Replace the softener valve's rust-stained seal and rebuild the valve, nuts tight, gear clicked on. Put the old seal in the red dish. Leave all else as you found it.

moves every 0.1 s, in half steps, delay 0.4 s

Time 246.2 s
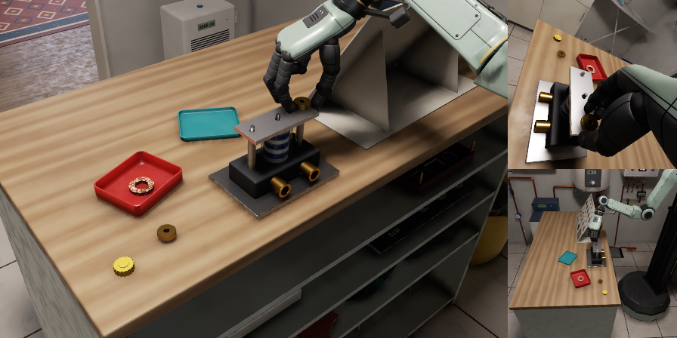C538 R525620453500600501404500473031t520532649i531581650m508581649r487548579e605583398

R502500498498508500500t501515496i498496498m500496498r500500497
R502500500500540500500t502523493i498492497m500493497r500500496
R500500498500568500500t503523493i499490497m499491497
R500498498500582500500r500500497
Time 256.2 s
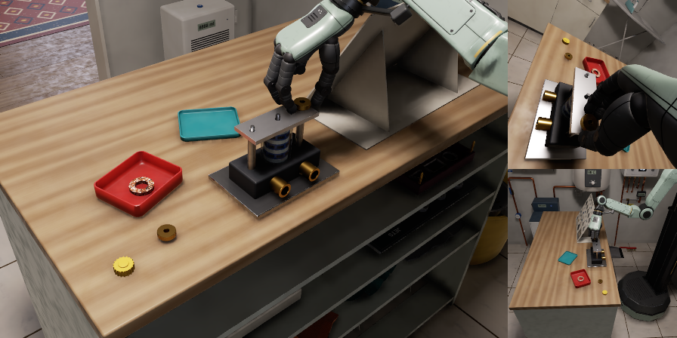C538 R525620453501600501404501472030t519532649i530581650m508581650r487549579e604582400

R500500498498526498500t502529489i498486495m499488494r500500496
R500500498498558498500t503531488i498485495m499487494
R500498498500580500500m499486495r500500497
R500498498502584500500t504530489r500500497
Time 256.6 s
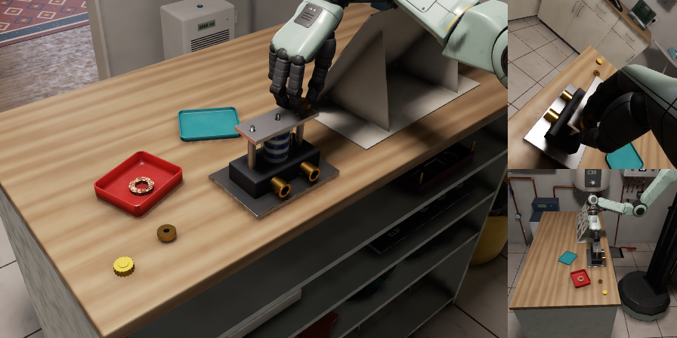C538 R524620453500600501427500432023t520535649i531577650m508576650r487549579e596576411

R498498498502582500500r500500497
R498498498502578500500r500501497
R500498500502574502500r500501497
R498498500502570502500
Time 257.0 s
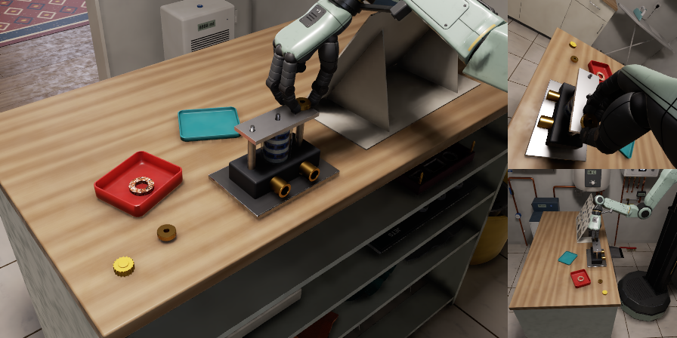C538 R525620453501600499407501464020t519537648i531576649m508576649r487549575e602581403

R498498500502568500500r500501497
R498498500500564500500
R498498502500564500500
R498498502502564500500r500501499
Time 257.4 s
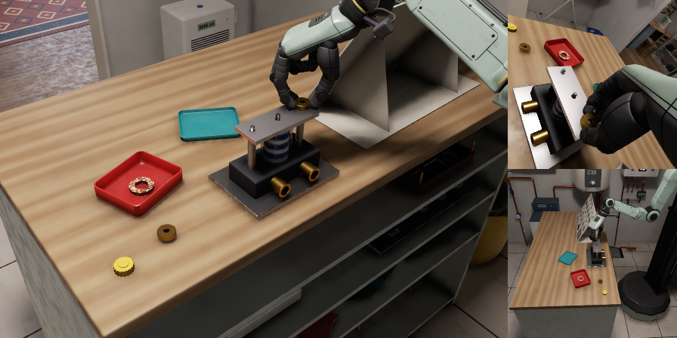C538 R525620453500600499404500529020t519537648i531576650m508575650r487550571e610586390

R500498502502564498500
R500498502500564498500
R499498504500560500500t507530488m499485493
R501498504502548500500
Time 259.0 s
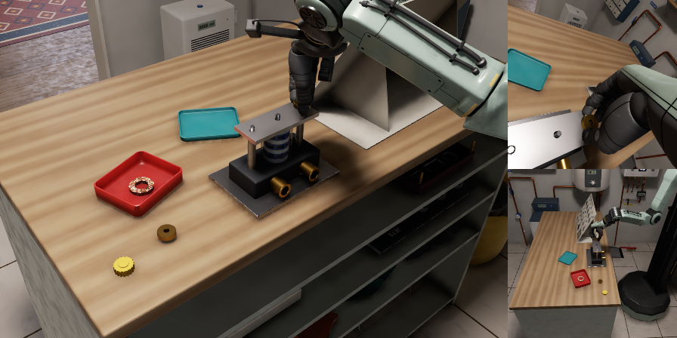C538 R524620453499600500515500599017t515538648i532573649m507576649r487551568e600584384

Rt503506499i499498499m500497499
Rt499500500i500501500m500501500
Rt500499500
Ri500501500m500501500
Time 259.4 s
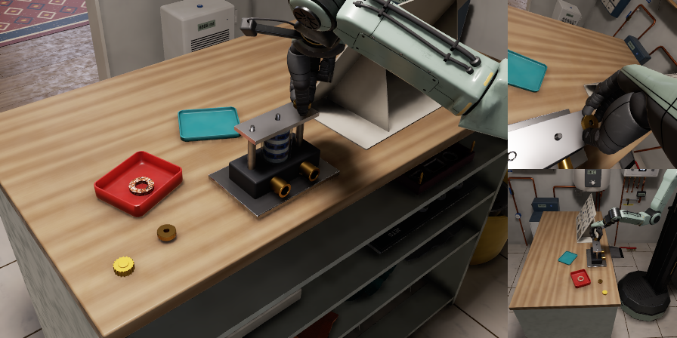C538 R524620453499600500517500599018t515538648i532573649m507576649r487551568e599584385

Rt501501499m500501500
Rt500499499i500503500m500504500
Rt502495499i499507500m500506500r500499504
Rt504494500i499509500r500499506
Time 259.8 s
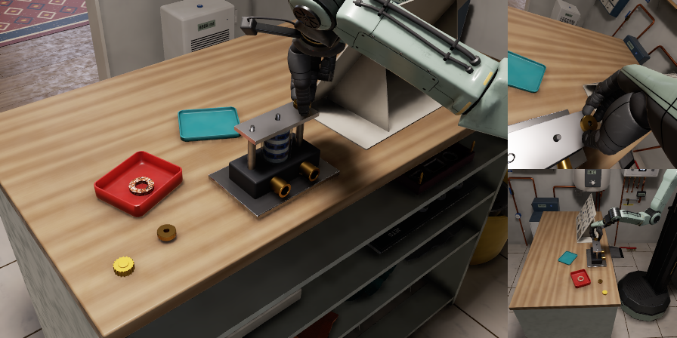C538 R524620453499600500518500598023t514534649i532575649m507577649r487551568e598584385

Rt504496501i499505501m500502501r500499506
Rt503499501i500501501m501500500r500499506
Rr500499506
Rt501501500i500499500r500499505
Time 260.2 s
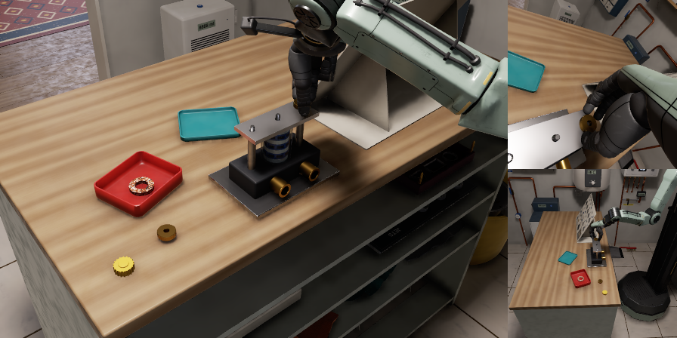C538 R525620453500600500518500598031t516531648i531580649m508582649r487551570e598584385

hold
hold
R500484500m500501500
R496468497500498500500t500499500i500502500m500502500
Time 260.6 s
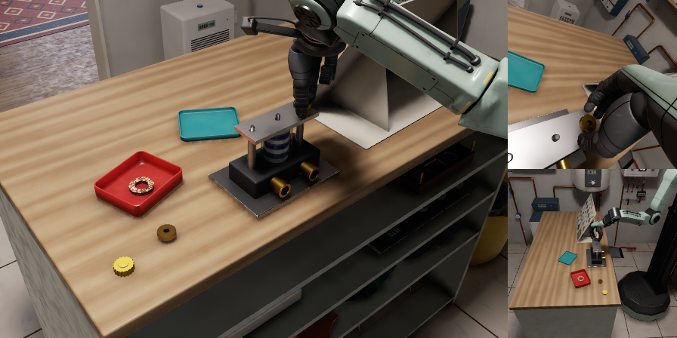C538 R525620453500600500518500598035t519529649i531583650m508582650r487549578e598584385

R479468482500488500500
R461476467498476500500i500501500
R449486456500466500500
R443494453500462500500
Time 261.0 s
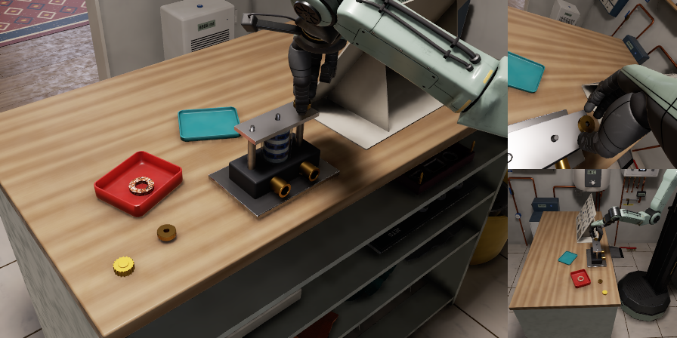C538 R525618453500600500518500598035t519529648i531583650m508583650r487549580e598584385

R444500451500462500500
R444500451500462502500
R446506452498462502500
R445510454498462500500
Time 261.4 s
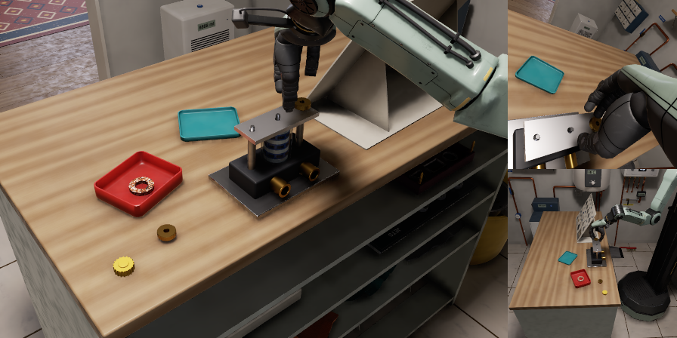C538 R517613447500600500502500600037t519528649i531584650m508584650r487549580e596583384

R447518456500462502500
R449524456500462502500
R453534459500462502500
R455540459500462502500
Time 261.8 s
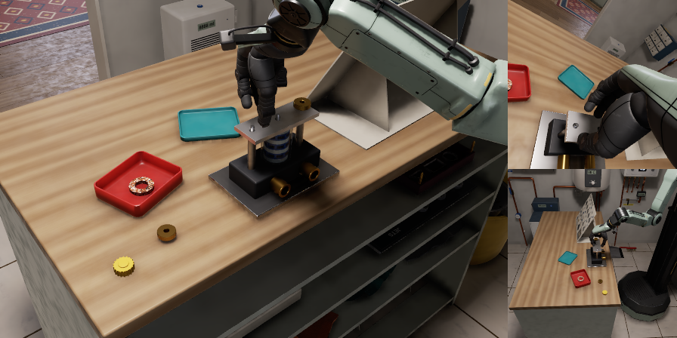C538 R505614436500600500473500596037t519528649i531584650m508584650r487549580e595583382

R456544462498462502500
R454544461498462502500
R454544461500462502500
R456544462500462502500
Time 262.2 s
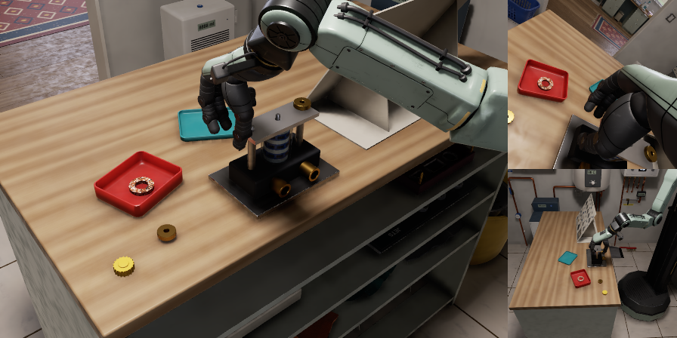C538 R492620425501600500443500582037t519528649i531584650m508584650r487549580e594583380

R454544461500462502500
R454544461500462502500
R458542462498464502500
R461538467498468502500
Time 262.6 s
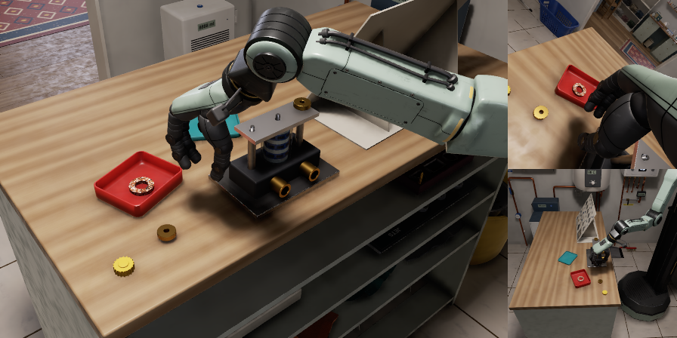C538 R482630416501600500422501562037t519528649i531584650m508584650r487549580e592582380

R470530476500476502500
R480518484499484504500
R493508493
hold
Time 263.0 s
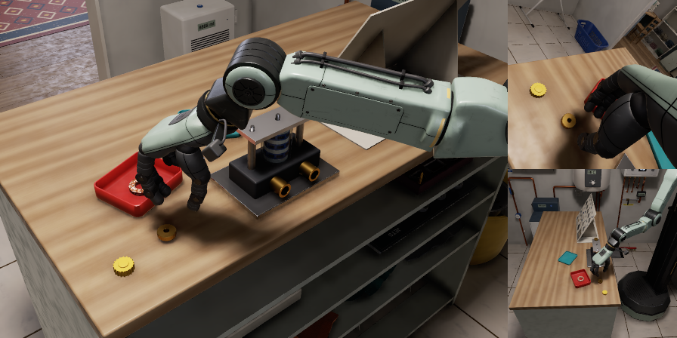C538 R473639408501600500408501538037t519528649i531584650m508584650r487549580e586580381

hold
hold
R500510500
R502522500
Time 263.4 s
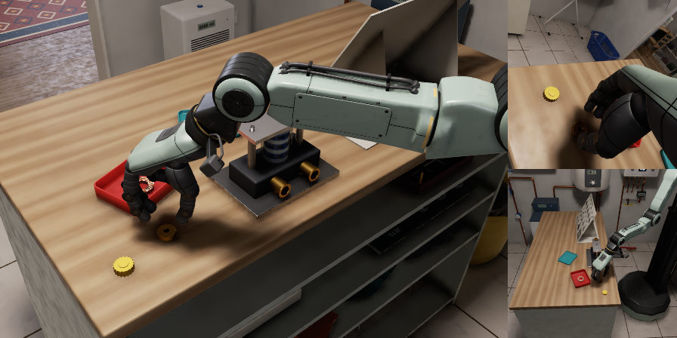C538 R469642405500600500404500529037t519528649i531584650m508584650r487549580e583578381

R502534500
R502538502
R502532502
R500522500
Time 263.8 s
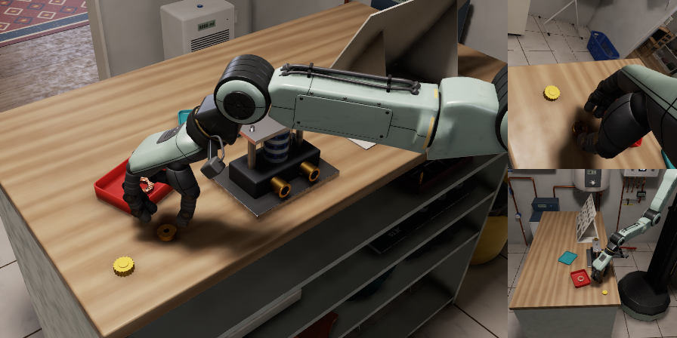C538 R469644405500600500404500529037t519528649i531584650m508584650r487549580e583579381

R500512500
hold
hold
Rt500502500i500498500m500499500
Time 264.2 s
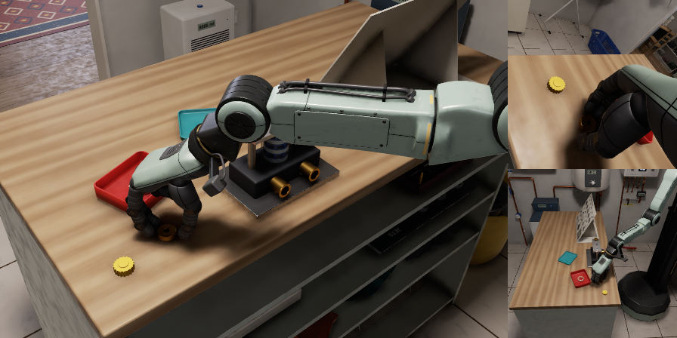C538 R469651405500600500404500529037t519528649i531584650m508584650r487549580e582578382

Rt500505500i500494500m500495500
Rt500508500i500491500m500492500
Rt500511500i500494500m500490500
Rt500504500i500494500m500495500
Rt500500499i499498500m499500500
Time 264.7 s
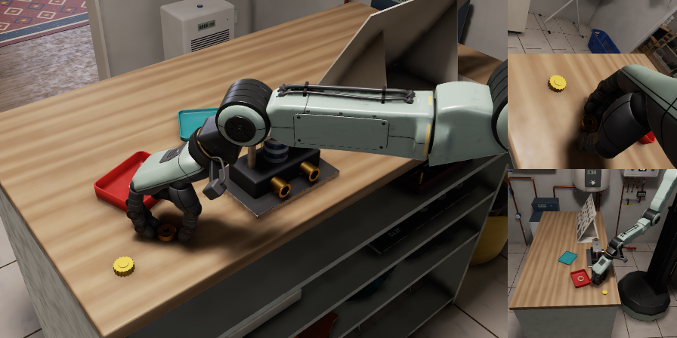C538 R469652405500600500404500529037t519528649i531584650m508584650r487549580e582578382

Rt501508497i499494498m499497498r500500498
Rt502518495i498491497m499493497r500500496
Rt502523493i498489496m500490496
Rt501515496i499492497m500493497r500500496
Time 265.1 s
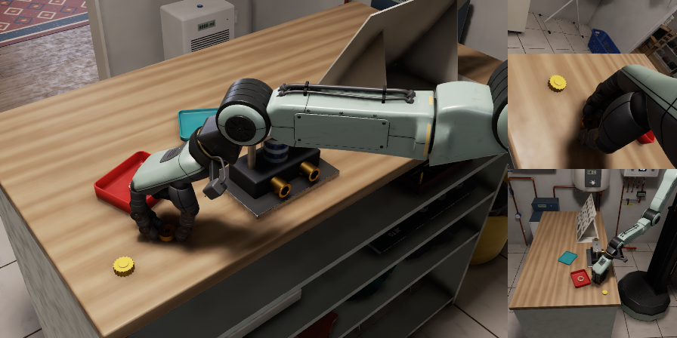C538 R470652405500600500404500529023t519534649i531576651m509577650r487549580e582578382

Rt502516495i499491497r500500497
Rt502514497i499493498r500500497
Rr500501497
R500498500t501515496i498492498r500501497
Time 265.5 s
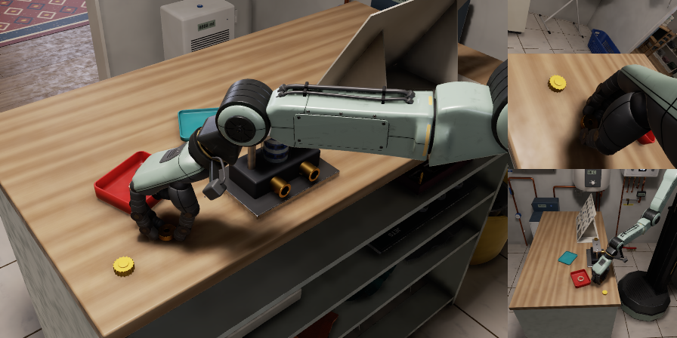C538 R469652405500600500404500529021t519536648i531575650m508576649r487549576e582578382

R500484500500498500500t502517495i498491497m500492497r500501497
R502468502500496500500t501514496i499492498m500493498r500501497
R508454510500486500500
R518448515500474500500r500501498
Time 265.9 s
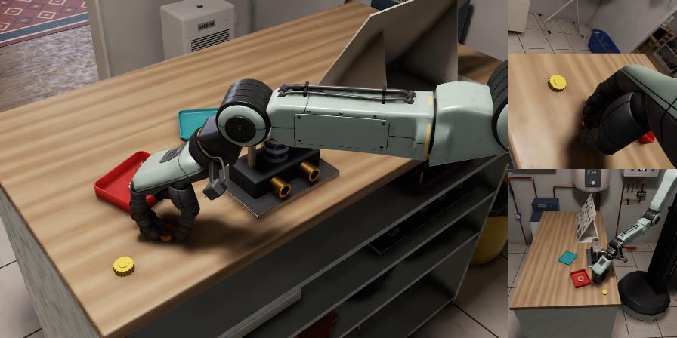C538 R469652405500600500404500529021t519536648i531575650m508576649r487549573e582578382

R523450520500466500500t502515496m499492497
R526458525500462500500t502517495i498491497m499491496
R526460525498460500500t502519494i498490497m500490496
R526458525498462498500t502520493i498489496
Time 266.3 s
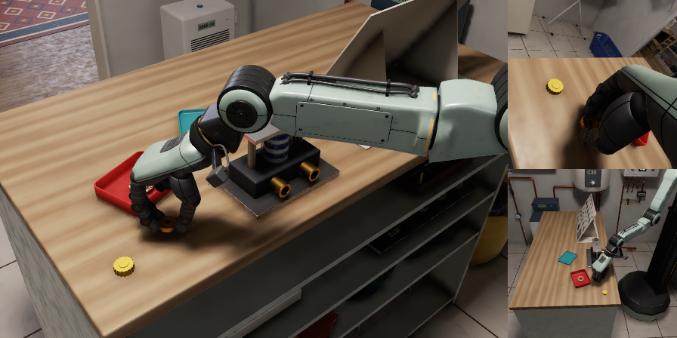C538 R470647405500600500403500526021t519536648i531575650m508576650r487550569e584579382

R524458525500462498500m500490496
R524458525500462500500
R526458525498462500500
R526458525498462498500
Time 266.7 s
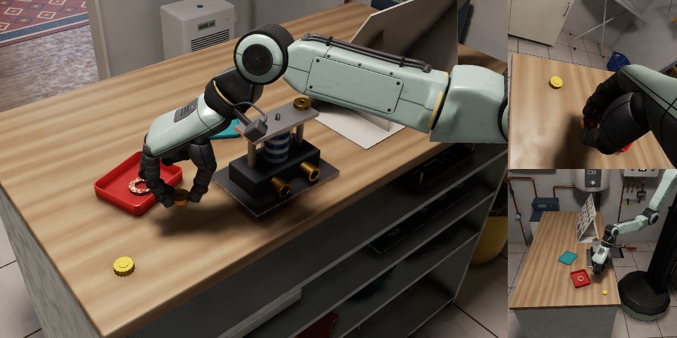C538 R476636411500600500400500497021t519536648i531575650m508576649r487551567e587580386

R526460525498460498500
R526462525498460498500
R528466527500462498500
R531470530500462498500
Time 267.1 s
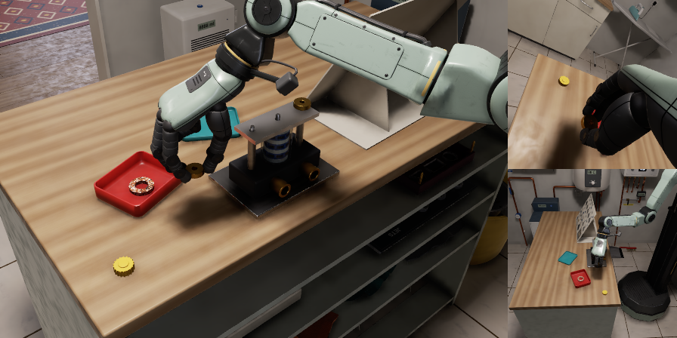C538 R482627416499600500405500469020t519536648i531574650m508576650r487551567e586578392

R533476530498462500500
R533480530498462500500
R535488533498462498500
R534492535500462498500
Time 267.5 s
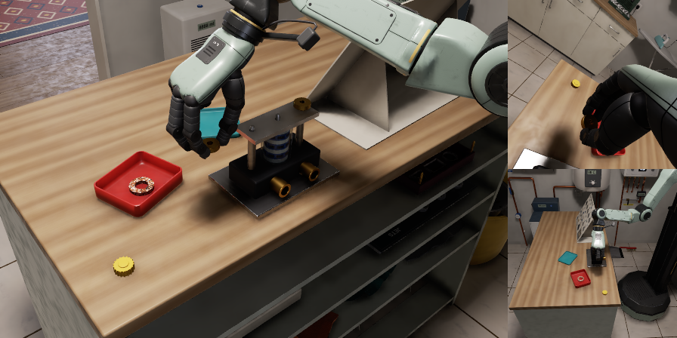C538 R487619421500600501418500442020t519536648i531574650m508576650r487551567e582574398

R536496535500464498500
R535498531500466498500
R526498525500476498500
R516498515500484498500
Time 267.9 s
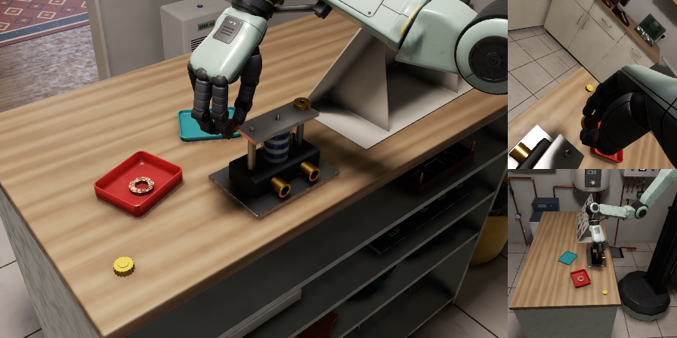C538 R495615428500600500438500421020t519536648i531574650m508576650r487551567e579570406

R507498507t503517495i499492497m499491496
Rt503513497i499494498m499493497
hold
hold
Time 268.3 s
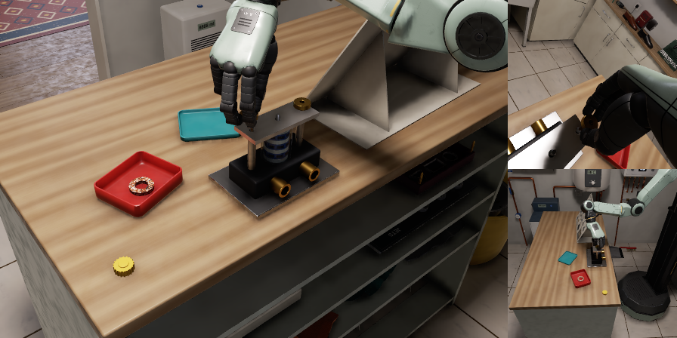C538 R502615435500600500459500409020t519536648i531574650m508576650r487551567e577566411

R502510500498500500500t501514496
R502522500
R502524500
R502518498
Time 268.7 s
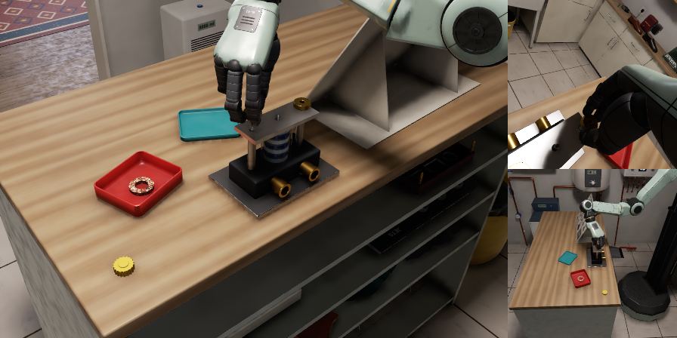C538 R503614436500600500462501408021t520535648i531574649m508576649r487551567e576566412

hold
R502506500500502500500t502516495i499492498m500492497
R500502500500514500500t502518495i499491498m500491497
R500502498500530500500t502520494i498490497m500489496
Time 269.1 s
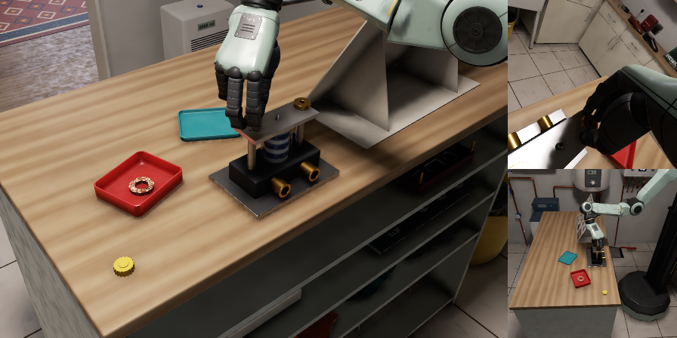C538 R503618436501600499462500408021t519535648i531574649m508576649r487551567e576566412

R500502500502554500500
R500502500502576500500
R500502500500584500500
R500502500500584502500
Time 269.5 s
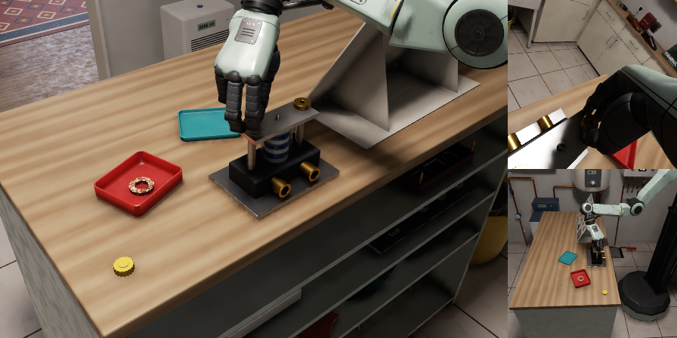C538 R503619435500600499460500408020t519536648i531574650m508576649r487551567e577567411

R500502502502582502500
R500502502502576500500
R500502502502572500500
R500502502502572500500
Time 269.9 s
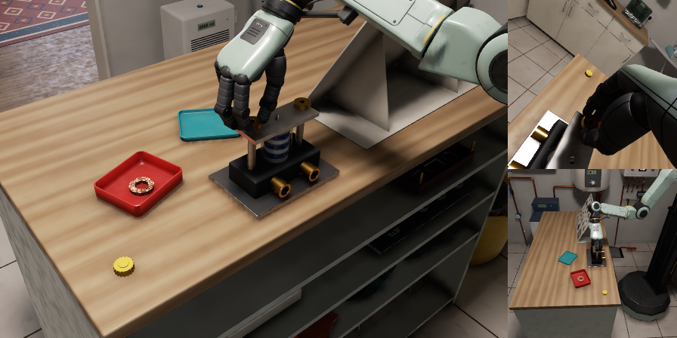C538 R503619435501600500419500441020t519536648i531574650m508576649r487551567e589576403

R502500502500568500500
R502502502502566500500
R502502502502564500500
R502500502502564500500
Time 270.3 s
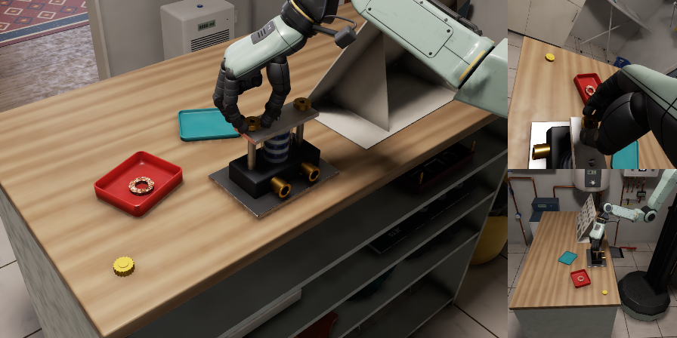C538 R503619435500600500400500495020t519536648i531574650m508576649r487551567e599583392

R502500502502564500500
R502502502500564500500
R502502502500566498500
R502500502500568498500
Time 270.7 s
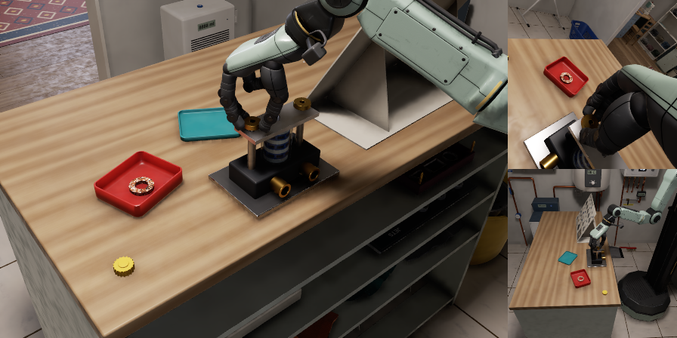C538 R503619435500600500410500544020t520536648i531574650m508576649r487551567e604585384

R502500502500570498500
R502502502500572498500
R502502502500576498500
R504500503500580498500
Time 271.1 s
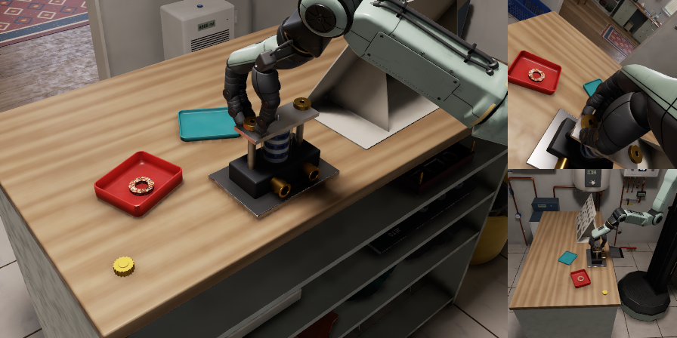C538 R503619435499600500442500582020t520536648i531574650m508576649r487551567e601585382

R504500501500584498500
R504502501500572498500t500511497i499495499m500495498
R504500501498552498500t499500500i500501500m500500501
R504500501t500499500m500501500
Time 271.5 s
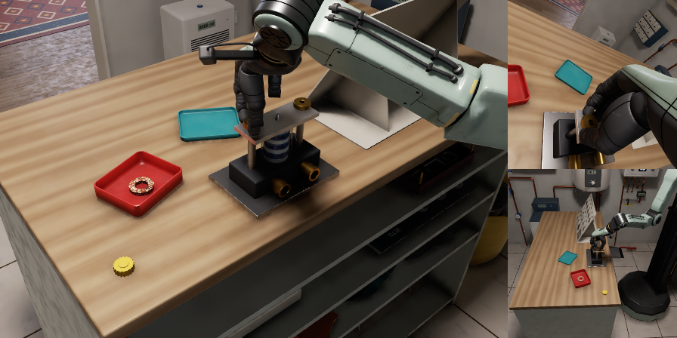C538 R503619435499600500486500599020t520536648i531574650m508575649r487551567e590582382

R504502501498490498500i500501500
R502502500498460500500t500501500i500501500m500501500
R500502500498434500500t500501500i500502500m500502500
R500500500500418500500t499499499i500503500m500503500
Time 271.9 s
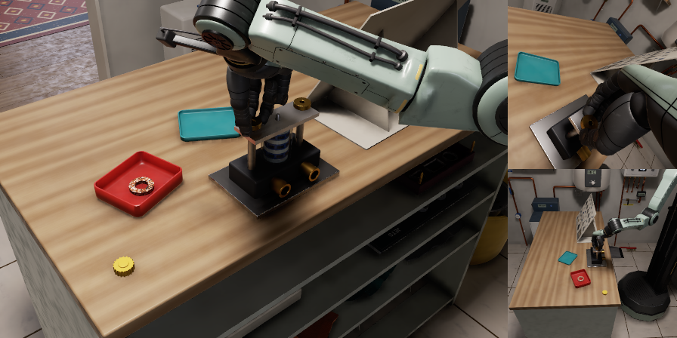C538 R503619435499600501545499589022t520534648i531574650m508576649r487551567e576574384

R502500498500416502500
R502500500500420502500
R498500500502424502500t500501500
R498498500502428502500t500501500m500501500r500500501
